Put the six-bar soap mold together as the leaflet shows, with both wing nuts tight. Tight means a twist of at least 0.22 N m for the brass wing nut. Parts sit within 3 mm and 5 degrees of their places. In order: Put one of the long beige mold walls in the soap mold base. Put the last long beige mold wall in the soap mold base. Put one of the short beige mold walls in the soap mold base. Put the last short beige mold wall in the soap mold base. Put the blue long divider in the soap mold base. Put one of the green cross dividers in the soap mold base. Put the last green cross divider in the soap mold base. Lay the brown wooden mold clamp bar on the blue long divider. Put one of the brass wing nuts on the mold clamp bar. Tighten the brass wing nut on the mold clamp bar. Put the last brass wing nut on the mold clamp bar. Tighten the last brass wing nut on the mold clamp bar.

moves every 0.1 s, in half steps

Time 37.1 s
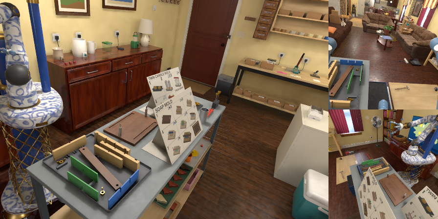C528 R346565428579507439440531426142t500418647i571541647m429541647e292536544

hold
B503500504
B512500515
B522501529
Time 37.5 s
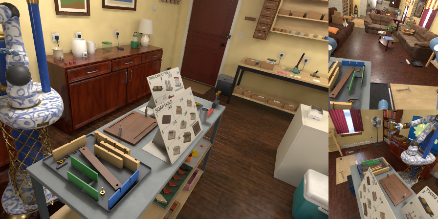C528 R348564428580506440442531425142t500418647i571541647m429541647e293536542

B531502541
B538502549
B541502554
B541503554
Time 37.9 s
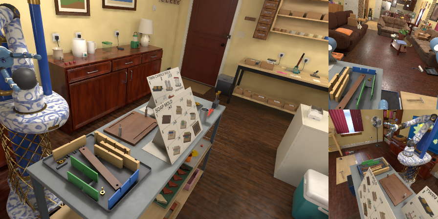C528 R377565424589507454454531417142t500418647i571541647m429541647e301536529

B538503549
B531502540
B521501528
B510500513
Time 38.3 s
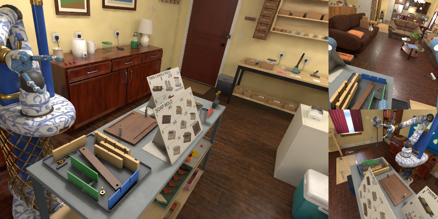C528 R395565424593507464464531412142t500418647i571541647m429541647e309536520

hold
hold
R500496500
R502486499e500484500
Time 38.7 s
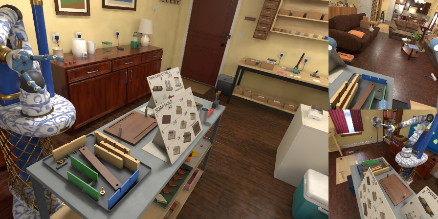C528 R395564424593507464464531412142t500418647i571541647m429541647e310536520

R500468500e500466500
R500458500e500458500
R500458500e500458500
R500466500e499462498
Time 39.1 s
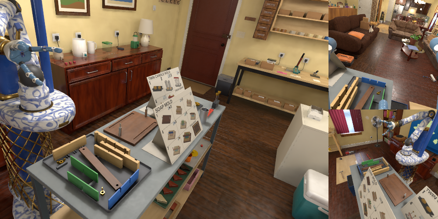C528 R395555424593507464464531412142t500418647i571541647m429541647e310528520

R500482500e499476498
hold
hold
hold
hold
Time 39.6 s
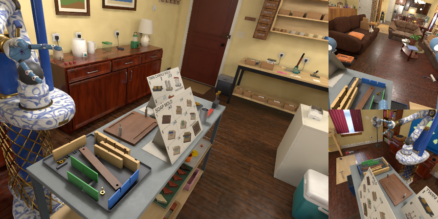C528 R395554424593507464464531412142t500418647i571541647m429541647e310525520

hold
R506500500498498505500
R520502496494492513500e519488484
R536508494491484521500e535476469
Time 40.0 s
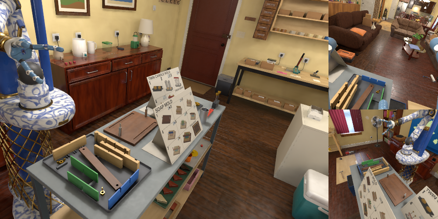C528 R398554424594512468465526410142t500418647i571541647m429541647e311524518

R553518492487476531500e548468453
R564528492484468541500e562464439
R572542493484462547500e574466426
R579558492486456551500e582470414
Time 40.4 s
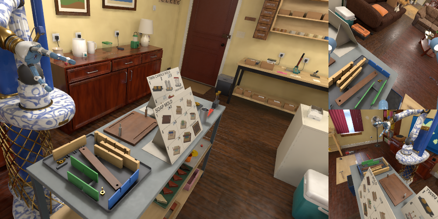C528 R412563423591540489485507401142t500418647i571541647m429541647e325517505

R578570495488450552500e588478403
R571580494491448553500e590490396
R561584491492448550500
R552584490494452545500
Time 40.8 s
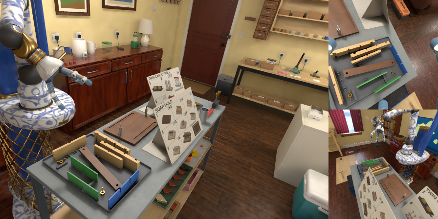C528 R427582422567572517523502403142t500418647i571541647m429541647e344514483

R541580488496456538500e573522407
R532570487498462533500e559528414
R525558486500470526500e547530428
R519546488498476518500e537526447
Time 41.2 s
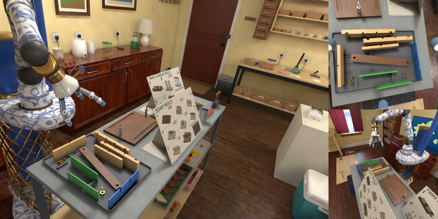C528 R433597420542585532548509413142t500418647i571541647m429541647e358520464

R512532491498484512500e525520464
R505516496498492507500
hold
R500500500
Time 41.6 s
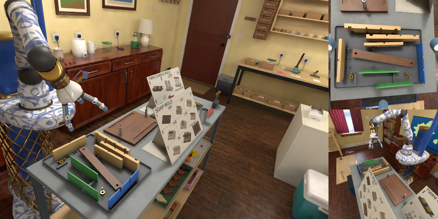C528 R433601419536587533552511416142t500418647i571541647m429541647e362523458

R500500500
hold
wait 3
R501498502
hold
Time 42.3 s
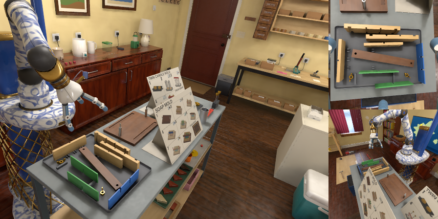C528 R434601419536587533552510415142t500418647i571541647m429541647e362523459

hold
hold
R502508506497488499500t500503500i497498500m503498500
R503520514493476498500t500509500i492496500m508496500
R506534526488462498500t500512500i490494500m510494500
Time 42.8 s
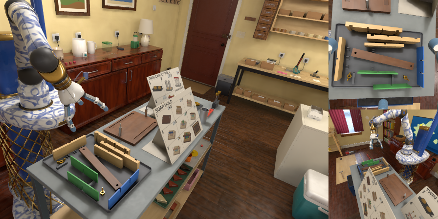C528 R434603421534588534560508420140t500422647i567539647m433539647e362523458

R509542533486450497500t500510500i491495500m509495500
R509548539483442496500t500508500i491495500m509495500
R510550541481440497500t500506500i491495500m509495500
R510550541481440497500t500505500i491495500m509495500
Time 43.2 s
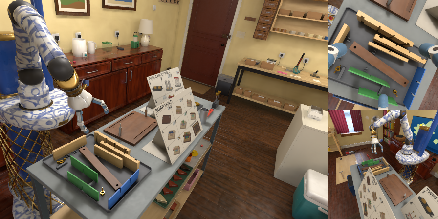C528 R436613429522591535587498451114t500434647i556532647m445532647e366525457

R510550541481440497500t500506500i491494500m509495500
R509550539481442497500t500507500i491494500m509494500
R510550541481440497500t500508500i490494500m509494500
R510550541481440497500t500508500i490495500m510494500
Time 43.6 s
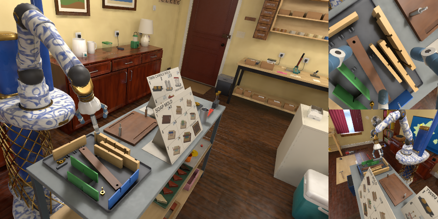C528 R437625438510595529600491496092t500442647i545525647m455526647e371526458

R511550543483440496500t500508500i496498500m509495500
R509550544483440496500t500508500i496498500m504498500
R508550542481442497500t500508500i496498500m503499500
R508550542481442497500t500504500
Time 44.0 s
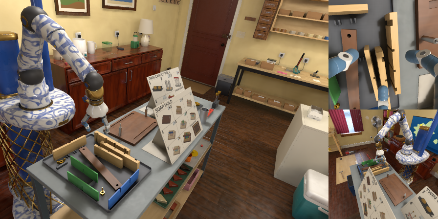C528 R439636447502598518590491542075t500452647i539522647m462522647e376528459

R508550542481440497500t500505500
R508550542481442497500t500503499i496497499m505497499
R507546540483446496500t500511498i487492497m514492497
R505534530488458496500t500502499i499499499m502499499
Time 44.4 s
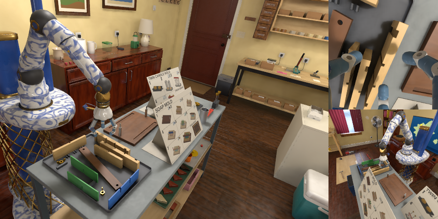C528 R441648455499600505562497578062t500458646i533519646m468519646e382530462

R504522520492472497500i504502500m496502500
R502512510495486498500t500497501i507504501m492504501
hold
hold
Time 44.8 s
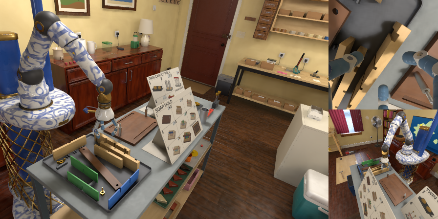C528 R442651458500600500552500586067t500458647i536520646m464521646e384531464

hold
Rt500517500i502501500m499501500
hold
Rt500517500
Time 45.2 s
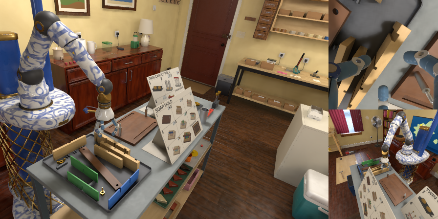C528 R442651458500600500552500586059t500473647i537521646m463521646e384531464

hold
hold
Rt500502500
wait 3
R500502500
